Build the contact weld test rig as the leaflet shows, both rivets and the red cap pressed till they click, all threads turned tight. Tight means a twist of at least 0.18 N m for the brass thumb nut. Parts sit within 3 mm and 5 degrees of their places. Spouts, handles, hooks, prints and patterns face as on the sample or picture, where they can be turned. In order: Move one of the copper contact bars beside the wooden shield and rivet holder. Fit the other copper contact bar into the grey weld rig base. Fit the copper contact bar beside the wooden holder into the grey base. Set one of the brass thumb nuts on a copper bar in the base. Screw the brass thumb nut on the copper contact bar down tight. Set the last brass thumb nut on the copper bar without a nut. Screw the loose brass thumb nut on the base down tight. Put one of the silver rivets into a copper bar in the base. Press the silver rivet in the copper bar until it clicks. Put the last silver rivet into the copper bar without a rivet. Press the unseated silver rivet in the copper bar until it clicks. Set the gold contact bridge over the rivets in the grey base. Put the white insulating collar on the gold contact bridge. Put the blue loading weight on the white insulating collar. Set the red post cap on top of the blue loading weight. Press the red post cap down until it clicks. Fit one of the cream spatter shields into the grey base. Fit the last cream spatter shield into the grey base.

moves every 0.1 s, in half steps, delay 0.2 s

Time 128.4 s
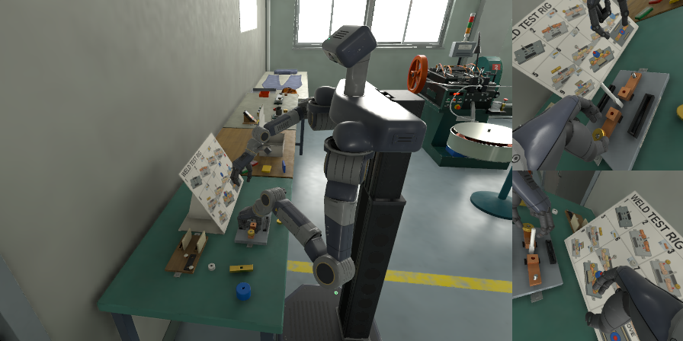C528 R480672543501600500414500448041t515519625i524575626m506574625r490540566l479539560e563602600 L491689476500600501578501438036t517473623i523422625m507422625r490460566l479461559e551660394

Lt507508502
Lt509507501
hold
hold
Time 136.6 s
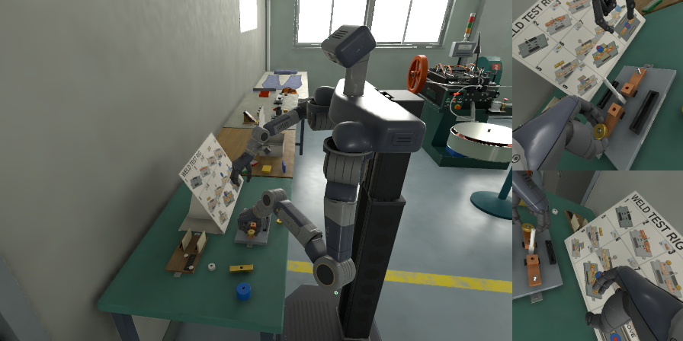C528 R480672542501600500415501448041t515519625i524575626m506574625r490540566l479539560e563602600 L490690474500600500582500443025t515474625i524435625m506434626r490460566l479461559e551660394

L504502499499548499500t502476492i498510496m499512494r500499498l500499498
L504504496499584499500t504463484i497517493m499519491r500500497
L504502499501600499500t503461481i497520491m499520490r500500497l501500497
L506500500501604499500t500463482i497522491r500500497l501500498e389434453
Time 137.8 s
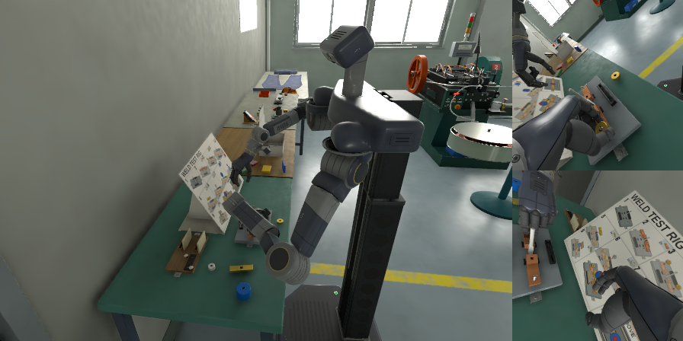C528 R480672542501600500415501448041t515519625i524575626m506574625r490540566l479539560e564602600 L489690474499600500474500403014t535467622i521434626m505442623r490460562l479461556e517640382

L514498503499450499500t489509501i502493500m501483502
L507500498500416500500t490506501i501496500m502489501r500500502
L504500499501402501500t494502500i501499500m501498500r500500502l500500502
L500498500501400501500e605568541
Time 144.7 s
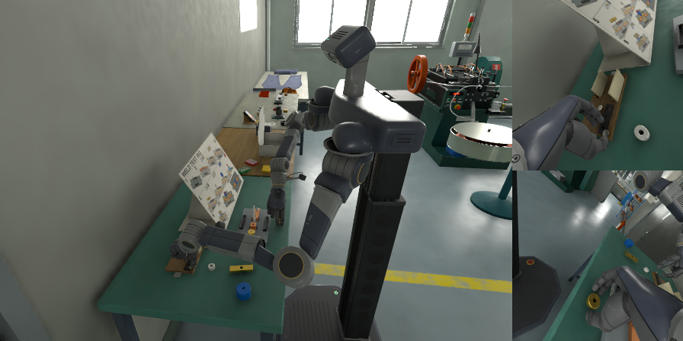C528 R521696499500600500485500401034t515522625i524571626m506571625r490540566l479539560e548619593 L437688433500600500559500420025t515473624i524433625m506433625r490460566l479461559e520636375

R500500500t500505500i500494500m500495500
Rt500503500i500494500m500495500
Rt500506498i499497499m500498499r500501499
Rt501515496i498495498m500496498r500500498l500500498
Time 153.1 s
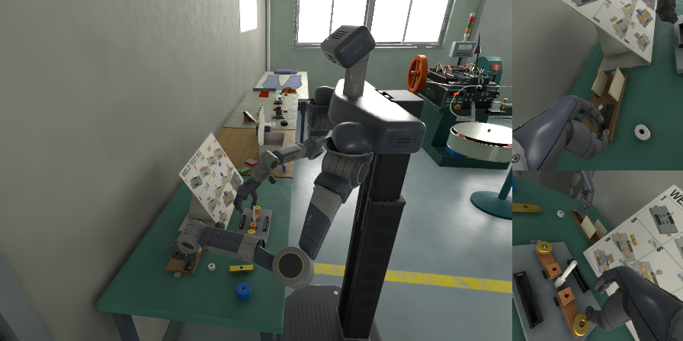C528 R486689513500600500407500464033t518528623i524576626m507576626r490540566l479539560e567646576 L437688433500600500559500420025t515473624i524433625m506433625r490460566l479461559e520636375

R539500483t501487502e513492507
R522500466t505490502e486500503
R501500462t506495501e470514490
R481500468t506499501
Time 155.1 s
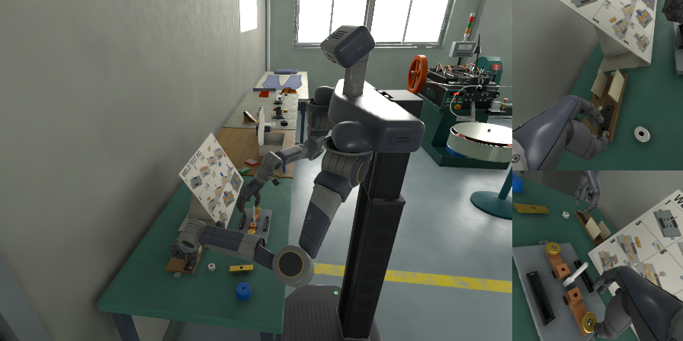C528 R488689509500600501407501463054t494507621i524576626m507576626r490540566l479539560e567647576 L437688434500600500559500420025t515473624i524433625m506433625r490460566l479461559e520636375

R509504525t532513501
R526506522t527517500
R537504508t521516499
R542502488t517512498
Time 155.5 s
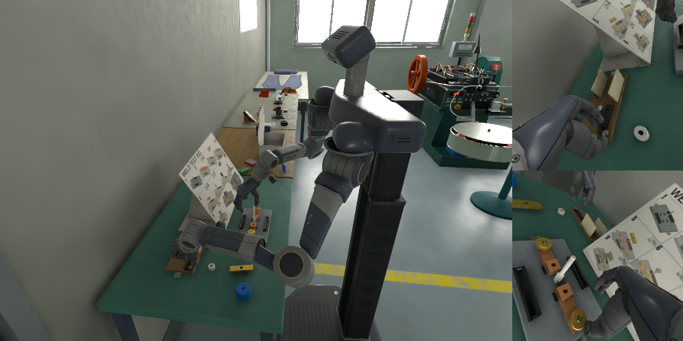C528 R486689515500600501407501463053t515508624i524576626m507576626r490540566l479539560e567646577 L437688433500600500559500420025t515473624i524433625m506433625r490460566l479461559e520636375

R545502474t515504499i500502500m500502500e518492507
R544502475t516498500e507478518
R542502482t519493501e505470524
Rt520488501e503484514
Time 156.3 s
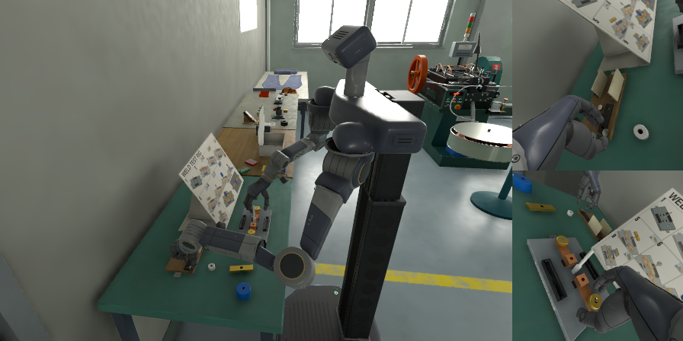C528 R497689513500600500407500463048t533516624i524578626m507578626r490540566l479539560e573638583 L438688433500600500560500420025t515473624i524433625m506433625r490460566l479461559e520636375

Rt491500500
hold
hold
R501500501t499504499i500498499m500498499
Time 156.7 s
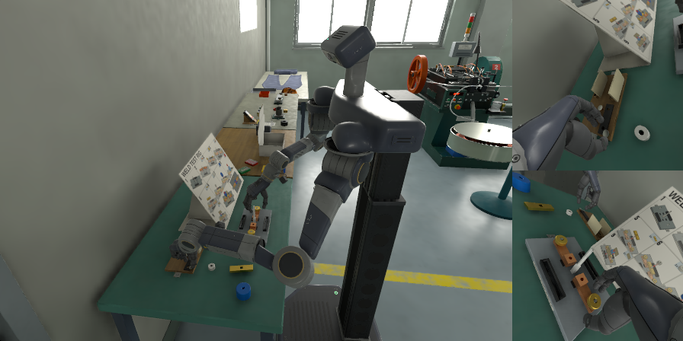C528 R496690514500600500407500463048t516515625i524578626m507578626r490540566l479539560e573638583 L437688433500600500559500420025t515473624i524433625m506433625r490460566l479461559e520636375

R501502504500496500500t501514498i499493499m499493498r500500499l500501499
R503504503500470500500t500504500i500498500m500498500r499500500l500501500
R503502500500444500500t501511498i499494499m500494499r500500498l500501498
R501500501500432500500t499499501i500498500m500499501r500500501l500500501
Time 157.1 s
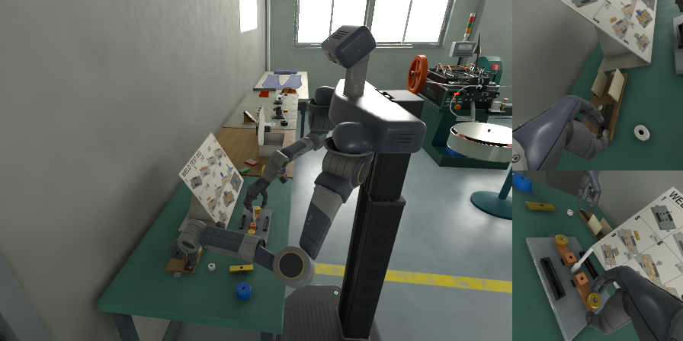C528 R497690514500600500409500460036t515523624i524574625m506574624r490540565l479539559e573637584 L437688433500600500559500420025t515473624i524433625m506433625r490460566l479461559e520636375

R500498500500436500500t499501501i500496501m500496501
R497496500499462501500t499500501i501497501m500497501
R500498500499488501500t500504500i500495500m500495500
R504498499t500505500i500493500m500495500
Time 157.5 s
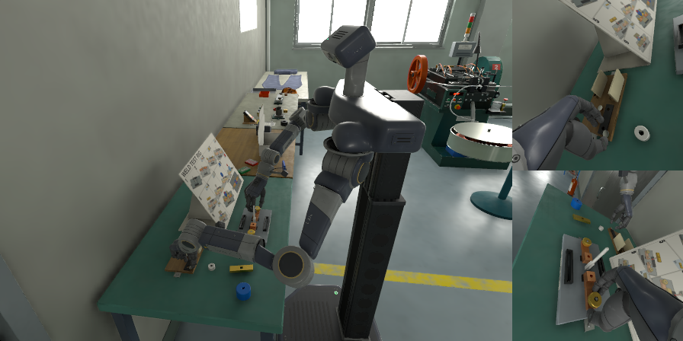C528 R496690515500600501436501423032t515524624i523571626m506571625r490540566l479539560e554615596 L437688433500600500559500420025t515473624i524433625m506433625r490460566l479461559e520636375

R506498500500506500500t500504500i500494500m500495500
R506502500500532500500t500499500i500499500m500495500
R504502499500562500500t501501500i500497499m500499500
R503500500501580499500t502514496i499490497m500494497r500500498l500500498
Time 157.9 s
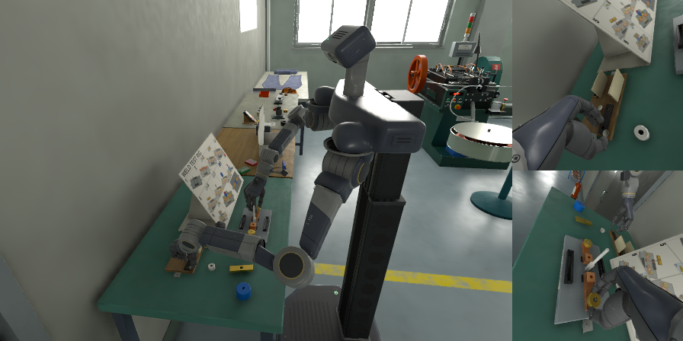C528 R496690514500600500434500425023t514528625i524567626m506566626r490540566l479539560e552612597 L437688433500600500559500420025t515473624i524433625m506433625r490460566l479461559e520636375

R503500503501584499500t504526491i498485496m499488495r500500497e567608423
R500500503500584500500t506533487i497482494m499483492l501500497e513568443
R499498504501584501500t507527490i497485495m499483493r500500497e473550457
R497498506503584500500t511530488i496485494m499482492r500500497l501501498e464556445
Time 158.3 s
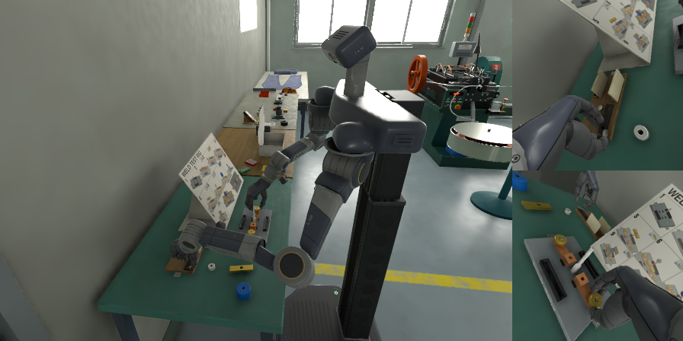C528 R497690514501600499404501473020t511531623i525564626m507567626r490540564l478539558e572638584 L438688433500600500559500420025t515473624i524433625m506433625r490460566l479461559e520636375

R499498507503582500500t514530488i496486495r500500497l501500498e472562428
R502498510503554500500t517531487i497488495r500500497l500500498
R502498510503522500500t519531488i497488496m498482492l500500498
Rt521531488m498481492r500501497l500500498
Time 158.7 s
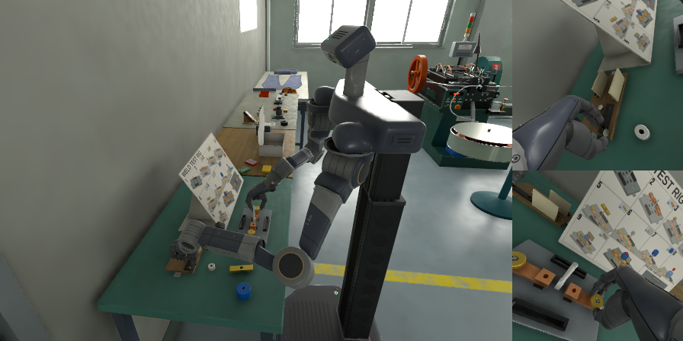C528 R496690513500600499405500530017t504531623i524560625m508566625r490540561l479540555e567650572 L437688433500600500559500420025t515473624i524433625m506433625r490460566l479461559e520635375

hold
Rt517526491i497491497m498484494l500500498
Rt507510498i499496499m499494498r500500501l500501500
R502498510503500500500t500499500i500500499m499500500l500500501
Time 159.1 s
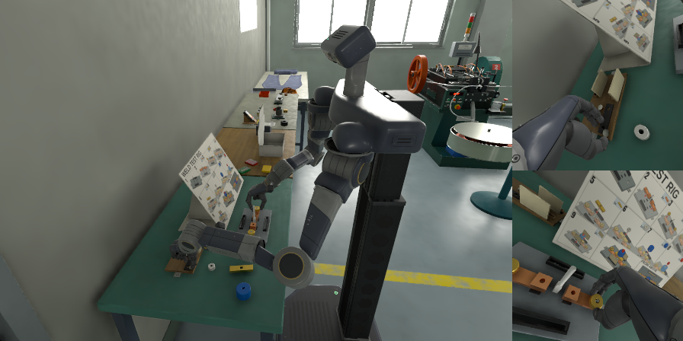C528 R496690513500600499406500534017t505531623i525560625m508567626r491541558l479540552e566652569 L437688433500600500559500420025t515473624i524433625m506433625r490460566l479461559e520635375

R502498510503496500500t500498500i500502500m500502500r500499501
R502498510500492500500t501497500i499503500m500503500
R503498508500484500500t501496500i500504500m500504499
R502500510501474499500t505489500i501513500m499509499r500500502l500500502
R500500508503448500500t507491501i500515500m499505500
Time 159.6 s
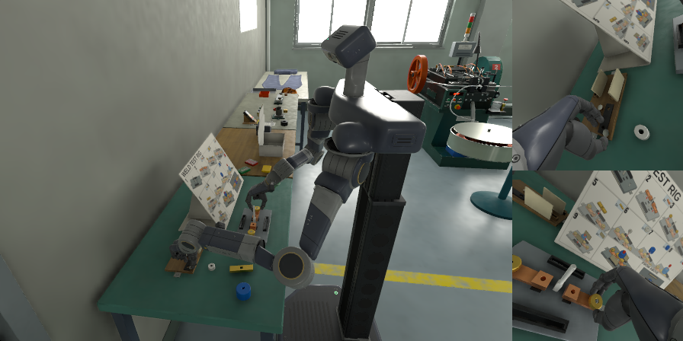C528 R496690513500600499404500529023t504528623i526562625m508570626r491540559l479540554e566651570 L437688433500600500559500420025t515473624i524433625m506433625r490460566l479461559e520636375

R503500503500422500500t508494501i497512500m499502500r499501504
R503500500499408499500t506499501i497503500r499500504l500500502
R501500499497406500500i498498500r500501503
R501498499499406501500r500500502l500500502e398334565
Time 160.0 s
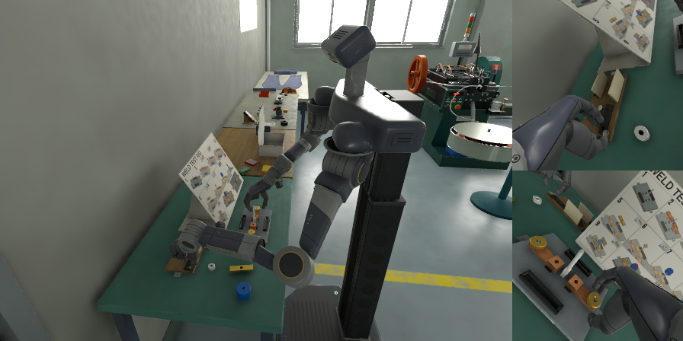C528 R497690515501600501401501486043t512519624i524577625m507575625r490541562l478540556e564639583 L437688433500600500559500420025t515473624i524433625m506433625r490460566l479461559e520635375

R501496499499410501500t501504500i500498500m499497500r500500502l501499503
R499494499497436500500t501505500i500501500m499495500e394366503
R497494500497468500500m500495500
R501496499499488501500t501504500m500495500
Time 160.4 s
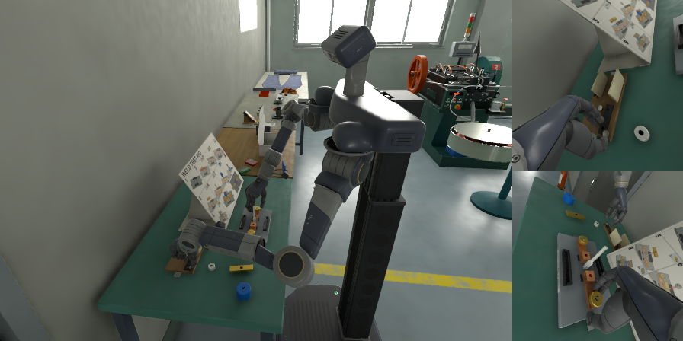C528 R497690515500600501431501428038t514521624i523574625m506573625r490541565l479539559e544605597 L437688433500600500559500420025t515473624i524433625m506433625r490460566l479461559e520636375

Rt500504500m500495500
Rt500504500m500495500
Rt500504500m500498500
R500500500500504500500t500504500m500500499
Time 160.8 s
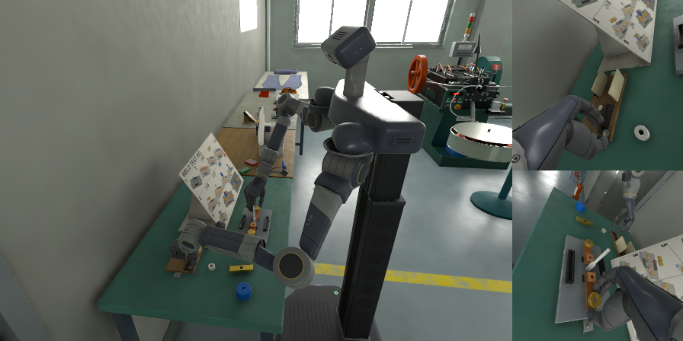C528 R497690514500600500438500422031t515526624i523576625m506567625r490541566l479539560e537596596 L437688433500600500559500420025t515473624i524433625m506433625r490460566l479461559e520636375

R501500501500512500500t500502499i500499500m500497499
R504500499500542500500t501511497i500495500m500493498r500500498l500501498e560574508
R504500499500578500500t501515495i500492499m500491497r500500497l501500497e588626493
R501500499500598500500t503517495i499492499m499490497l501500497e596660465
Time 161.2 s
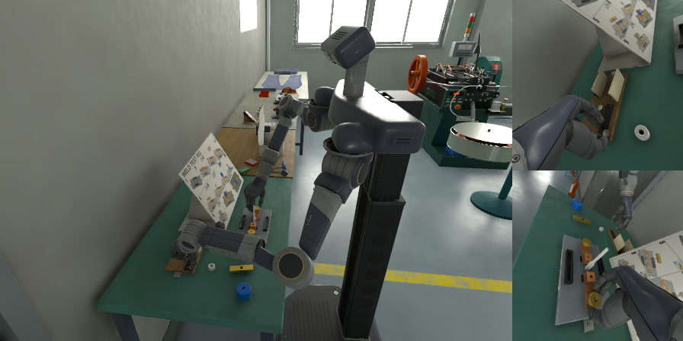C528 R497690514500600500432501427028t515528624i523575625m506567625r490541566l479539560e540599596 L437688433500600500559500420025t515473624i524433625m506433625r490460566l479461559e520636375

R500498500501604501500t505519494i499494498m499488495r500500497l501500497
R497496500501608501500t508522492i499494498m499485494r500500497e538648409
R497496497501608501500t510524491i499492498m499486494l500500498
R501496496500576500500t513527489i499491498m499486494r500500497l500500498
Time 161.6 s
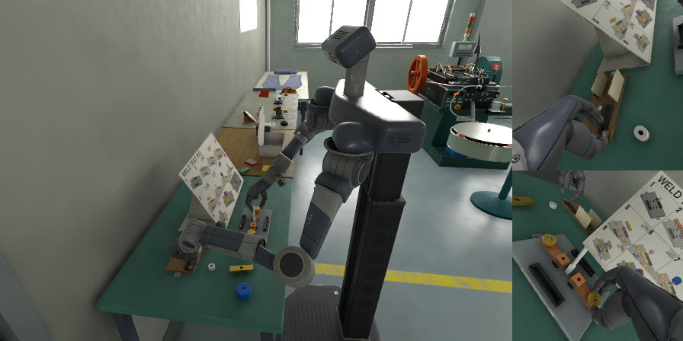C528 R497690515500600500400500491019t509532623i523568624m506565625r490540562l479539556e559630590 L438688433500600500559500420025t515473624i524433625m506433625r490460566l479461559e520636375

R501496493500534500500t515527489m499490496l500501498
Rt517526489r500501497l500501498
Rt518525489m500490495l500501498
R500496494t516523491m500491496
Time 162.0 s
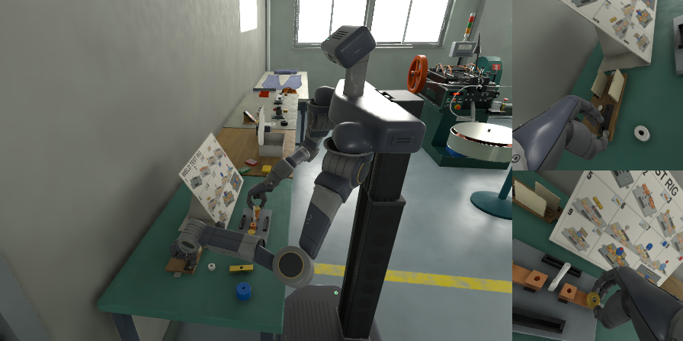C528 R497690515500600500406500535013t505535622i524566624m506561623r490540559l479540553e561648574 L437688433500600500559500420025t515473624i524433625m506433625r490460566l479461559e519636375

Rt508510497i499496499m500496498l501500500
R498496493500498500500t499499500i500500499m500501500r500499501l500500501
R498496493500494500500t499498500i500502500m500502500
R500496494500490500500t501498500i500503500m500503500
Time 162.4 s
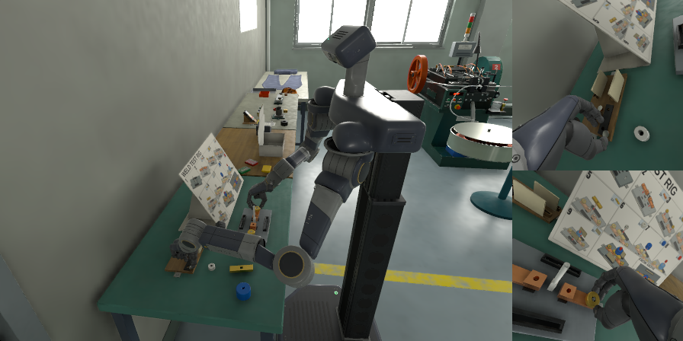C528 R497690515500600500406500535014t506535622i524566624m506560623r490541557l479540552e561648574 L437688433500600500559500420025t515473624i524433625m506433625r490460566l479461559e519636375

R501498496499484501500t502497500i500504501m500504500
R501498496499476501500t506489501i500509501m500511501r500500502l501499502
R503498497500452500500t510486502i500507501r500500504l501499504
R504498499500426500500t512486502i500503501m500507501r500499504l500499503
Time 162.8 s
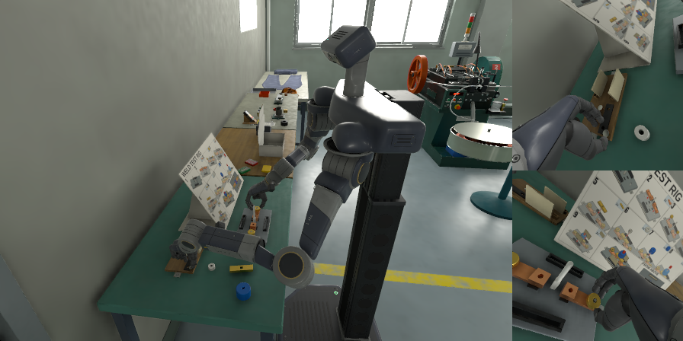C528 R496690515500600500403500526022t504530622i524570624m506565624r490540559l478540553e561646576 L437688433500600500559500420025t515473624i524433625m506433625r490460566l479461559e520636375

R503500500500412500500t506495501i500499501r500500502
R501500501500408500500t502500501r500500502l500500502
R503500503500406500500t500503500r500500502e412338551
R503498500499408499500i500498500m500499501r500500503l501500503
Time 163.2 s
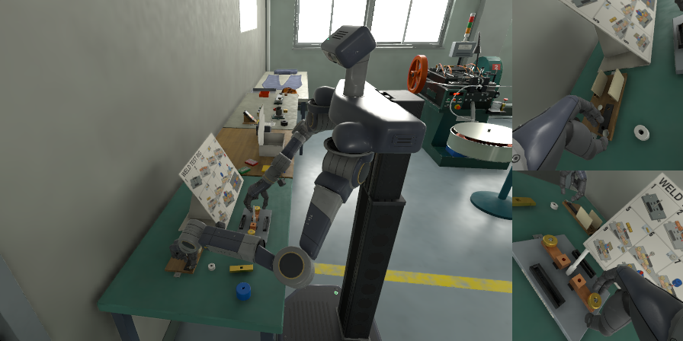C528 R497690514500600501404500471042t515517624i524575625m506573625r490540563l478539556e557629590 L437688433500600500559500420025t515473624i524433625m506433625r490460566l479461559e520636375

R500496500497432500500t500506500i500494500m500496501
R496496501499464501500t500505500
R500498500499486501500i500494500m500494500l500500501
R503498500500496500500t500504500i500494500m500494500
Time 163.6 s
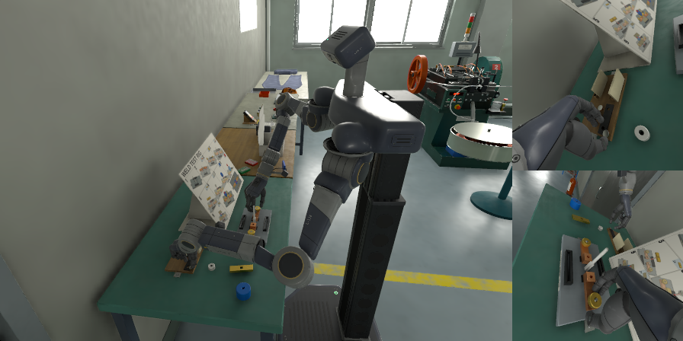C528 R496690514500600500435500424034t515522624i524571626m506571626r490540566l479539559e536596595 L437688433500600500559500420025t515473624i524433625m506433625r490460566l479461559e520636375

Ri500494500m500494500
R501500501t500504500i500499499m500497499
R501500501500502500500t500504500m500500499
R503500503500508500500t500501500i499497499m500498499
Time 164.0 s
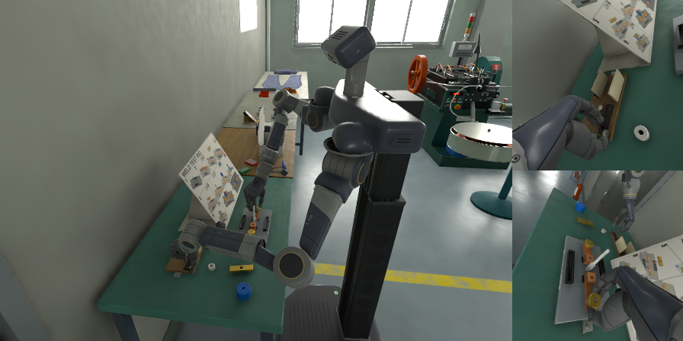C528 R496690514500600500438500422025t515526624i524566626m506566626r490540566l479539560e533592594 L437688433500600500559500420025t515473624i524433625m506433625r490460566l479461559e520636375

R504502501500536500500t501516495i498488497m500490496r500501499l500500498e553566515
R504502499500570500500t503530488i497481494m500482493r500500497
R501500501500592500500t505538482i497477492m499478490l501500497e619674484
R500498503501602501500i497479492r500500497
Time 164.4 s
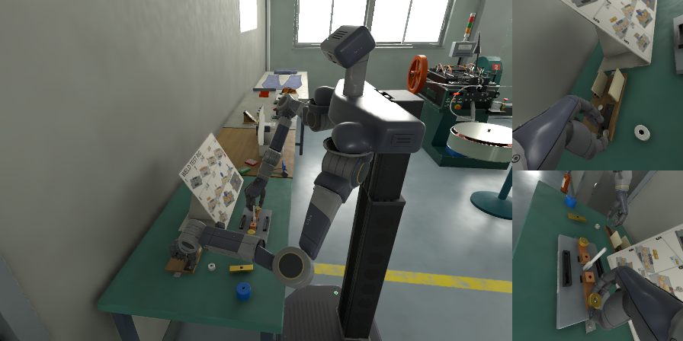C528 R497690514501600500424500435021t514529624i524564625m506565625r491540565l479539559e538598596 L437688433500600500559500420025t515473624i524433625m506433625r490460566l479461559e520636375

R499498504503606500500t512536483m498477489r500500497l501501497e548652422
R499498507503608500500t517536483i495484493
R500498508503588500500t513520494i497492497m501487495r500500499l500500499
R503496511503546500500t505501501i500501501m504499500r500500501l500499501
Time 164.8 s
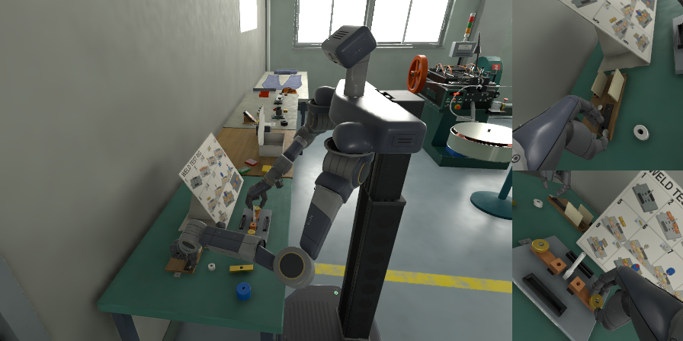C528 R497690513500600499400500504014t502532622i526558624m503565625r491540561l479540555e558634586 L438688433500600500559500420025t515473624i524433625m506433625r490460566l479461559e520636375

R503498511504512499500t506497501i500504500m503503500r500500502
R504498510504496499500t506496501i500505500m501503500l500500502
R504498510503488500500t506495501i500505500m500504500l500500501
R502500507503480500500t505492501i500509500m500506499r500500501l500500501
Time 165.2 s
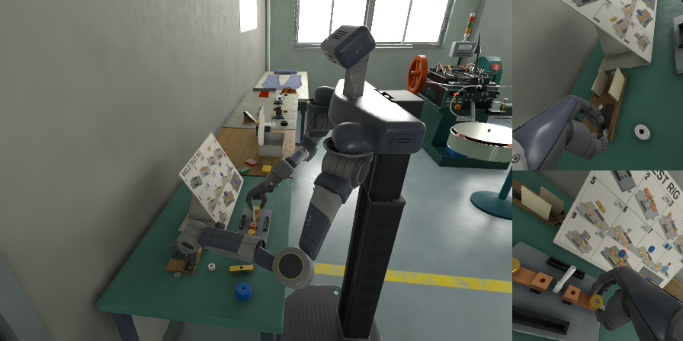C528 R496690513500600499405500532018t500531622i526560624m506567626r491540562l479539556e560648574 L437688433500600500559500420025t515473624i524433625m506433625r490460566l479461559e520636375

R500500506501462499500t506491502i499513501m500506500r500500502l500500502
R500500503500434500500t507493502i499513501m500504500
R503500503500414500500t506496501i497506501r499500502
R504500501500406500500t505499501i498500500l500500501e447356577
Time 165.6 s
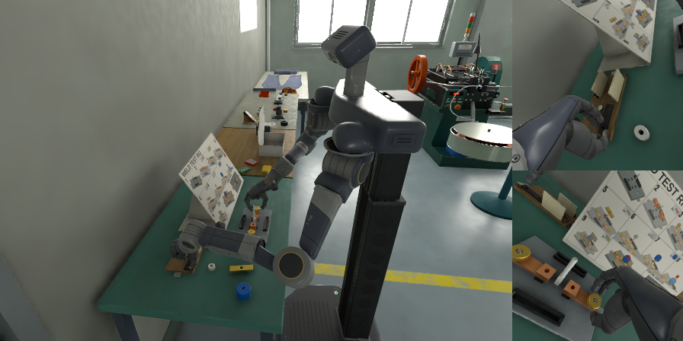C528 R496690514500600500401500510037t509522623i526572625m506574625r491540564l479539558e559642580 L437688433500600500559500420025t515473624i524433625m506433625r490460566l479461559e520636375

R504500499499406499500
R503500497499406499500t502500500e389328523
R500498500497422500500t501506500i500495500m500494500r500500501
R499494501499454501500
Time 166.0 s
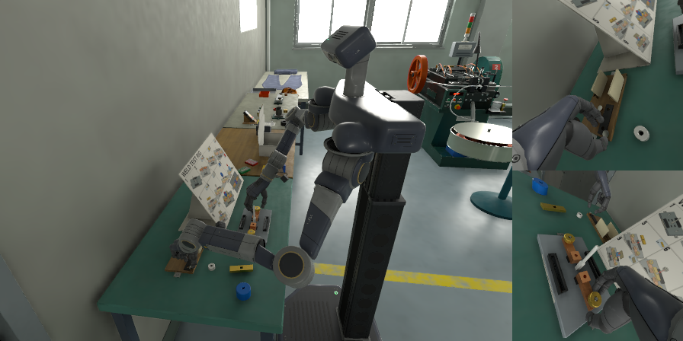C528 R497690514501600501417501445040t514519625i524575625m506575626r490540565l479539559e548613596 L437688433500600500559500420025t515473624i524433625m506433625r490460566l479461559e520636375

R500496500499480501500i500495500m500494500
Rt500505500i500495500m500494500
R503498500500498500500t500505500i500495500m500494500
Rt500505500i500495500m500494500
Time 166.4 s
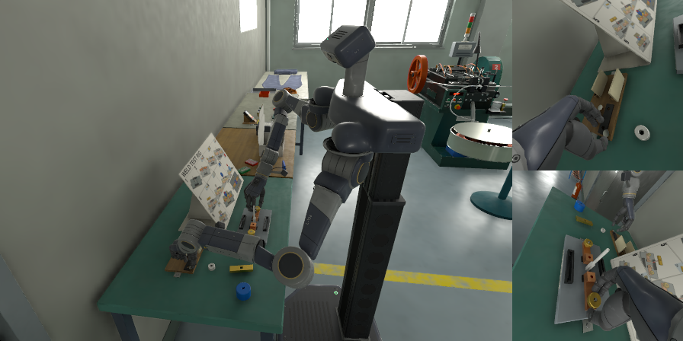C528 R496690514500600500437500422029t515525625i524570625m506568626r490540566l479539559e533592594 L437688433500600500559500420025t515473624i524433625m506433625r490460566l479461559e520636375

R500500500500502500500t500505500i499500500m500499499
R501500501500506500500t501514496i499493498m500492496r500501499l500500499
R504500501500524500500t503529488i498486495m500486493r500500497l501500498
R504502499500558500500t505540480i497478492m499479490l501500497e592620517
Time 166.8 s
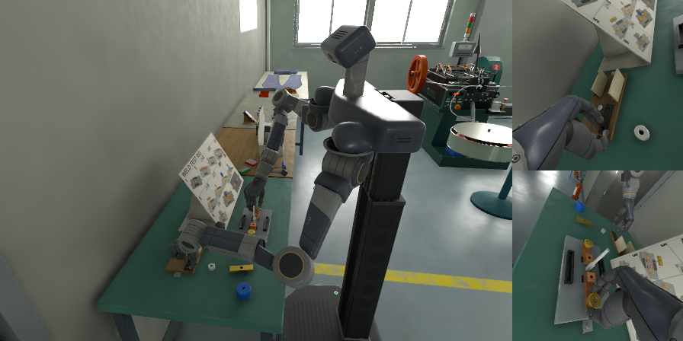C528 R496690514500600500437500423023t515528625i524567626m506566626r490540566l479539559e532591594 L437688433500600500559500420025t515473624i524433625m506433625r490460566l479461559e520636375

R504500499500586500500m499479490r500500497e616666496
R501498499500600500500t509538481m499478490r500500497l501500497
R499498501501606501500t514537482r500500497
R499498504503608500500t519537482m498476489r500500497l500501498e540650399
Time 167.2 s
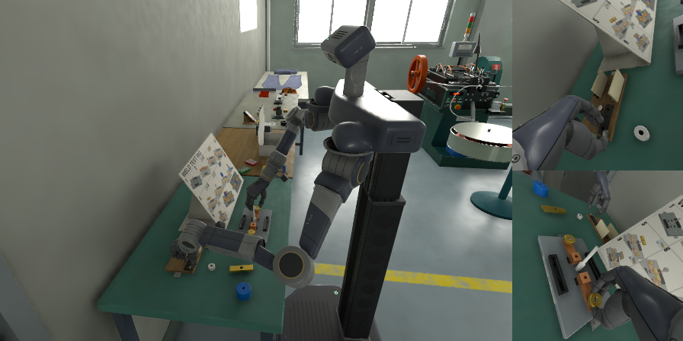C528 R497690514500600499408500460017t506532623i525563625m507565625r490540563l479539556e549613596 L438688433500600500559500420025t515473624i524433625m506433625r490460566l479461559e520636375

R500498508503600500500t522538481i496486494m497475488r500501497l500500498
R503498511504562499500t527537481m495474487l500500498
Rt531537481r500501498l500501498
Rm493473486r500501498
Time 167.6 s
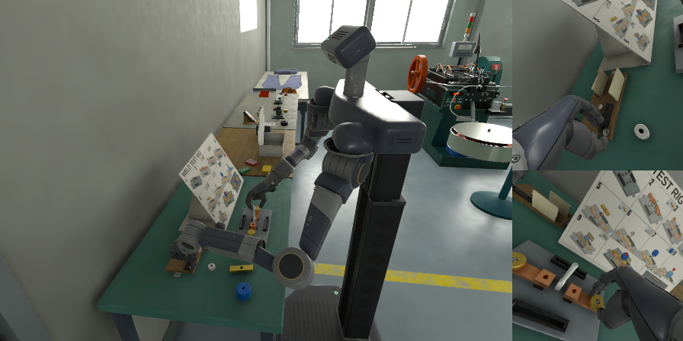C528 R496690513499600498405500531011t497535620i524558623m512565626r490540559l479540553e561646576 L437688432500600500559500420025t515473624i524433625m506433625r490460566l479461559e520636375

hold
Rt524527490i498491497m495478490
Rt507508499i499497499m502493497r500500501 L503502503
R504496510t499499500i499500500m505501500 L503510503
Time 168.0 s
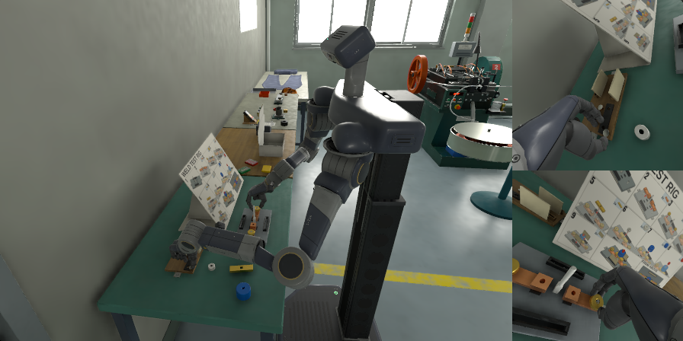C528 R496690513499600499406500534011t497536620i524559624m506565626r490541557l478541552e561648573 L437688433500600500559500420025t515473624i524433625m506433625r490460566l479461559e520636375

Rt499497500i499502500m503502500 L503520503
R504496510t500496500i499503500m502503500 L504524501t500495500i500505500m500504500
R503494511t502494500i499504499m501503499l500499501 L504520501
R500492511t509487502i500514500m499508498r500500503l500500503 L503510503i500505500m500505500
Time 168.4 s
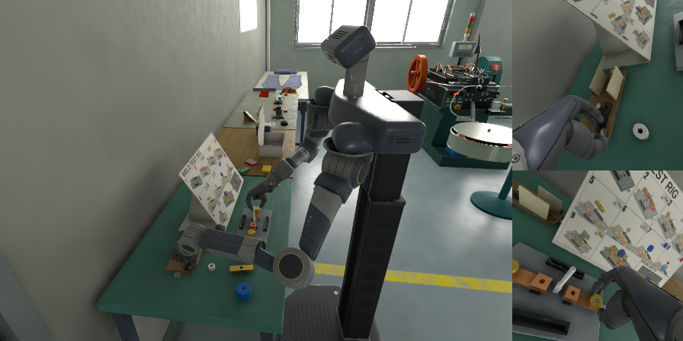C528 R496690513500600499406500535016t496534620i525561624m512569626r490541558l479541552e561649573 L437692433500600500559500420025t515473624i524433625m506433625r490460566l479461559e520637376

R503486508t513489503i499516500m497506499r500500504l500499503 L501502504t500496500i500505500m500505500
R503482503t513492503i498513501m495502500r500499503 Lt500496500i500505500m500505500
R501480499t509497502i499501501r500500502l501499504 Lt500496500i500505500m500505500
R501482499t506499501m497498500r500500502 Lt500501500i500505500m499500500
